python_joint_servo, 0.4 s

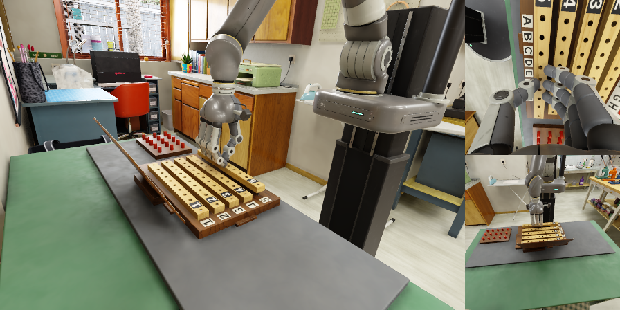R joints -12 31 -24 122 14 36 -46, 503 -70 87, 0 0 -100, 99 13 0, 4, tips 0 -16 176, 30 11 178, 0 11 178, -30 11 178. Torso joints 844. Camera 817 528 362, -47 -80 -37, -87 49 6
arm.servo_j([-0.205, 0.548, -0.413, 2.125, 0.249, 0.634, -0.807])
arm.gripper.move(0.004)
arm.move_thumb(0.000, -0.016, 0.176)
arm.move_index(0.030, 0.011, 0.178)
arm.move_middle(0.000, 0.011, 0.178)
arm.move_ring(-0.030, 0.011, 0.178)
torso.move(0.844)

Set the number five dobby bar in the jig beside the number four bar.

arm.servo_j([-0.187, 0.574, -0.391, 2.126, 0.277, 0.600, -0.814])
arm.gripper.move(0.000)
arm.move_thumb(0.000, 0.006, 0.166)
arm.move_index(0.030, 0.000, 0.173)
arm.move_middle(0.000, -0.001, 0.173)
arm.move_ring(-0.030, 0.000, 0.173)
